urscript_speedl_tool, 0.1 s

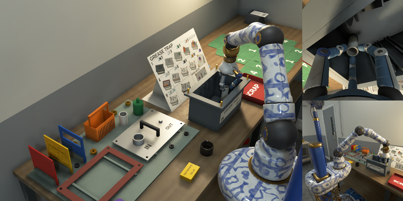R 363 940 1416, 2 100 3, -99 1 13, 33, tips 0 -24 147, 21 12 146, -22 12 147. Base. Camera 1057, 0 59 81, 100 1 0

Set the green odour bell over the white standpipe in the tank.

speedl(in_tool([-0.007, -0.001, -0.148, 0.00, 0.00, 0.00]), a=5)
rq_move(215)
set_thumb([0.000, 0.078, -0.019])
set_index([-0.078, -0.049, -0.030])
set_middle([0.079, -0.051, -0.030])
set_base([0.000, 0.000, 0.00])
